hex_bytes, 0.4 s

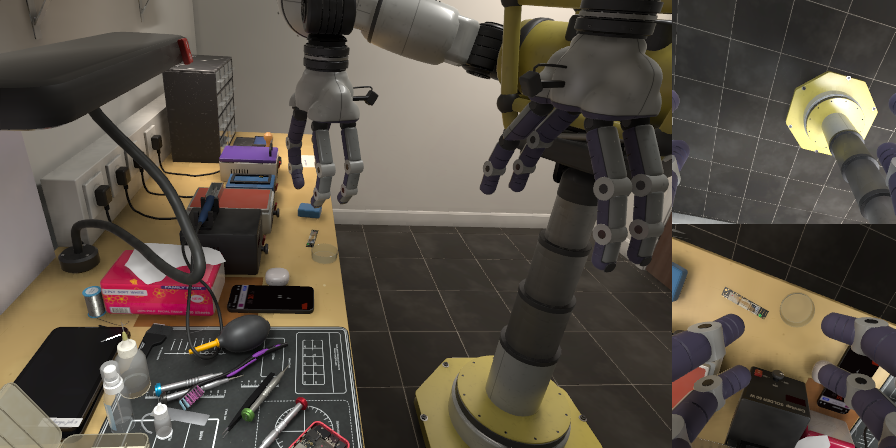R -12 354 857, 0 100 1, 43 1 -90, 75, tips 29 -51 235, 29 50 234, -29 50 234, -29 -50 234. L 335 258 577, 0 100 0, -31 0 95, 202, tips 29 117 235, 29 -117 234, -29 -117 234, -29 117 234. Camera 521, 3 46 89, 100 -6 0

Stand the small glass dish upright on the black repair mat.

82C8859277F87E77F7A018008008008008008008008008008008008007FF800800800800800000800800800800800800800800800800800800
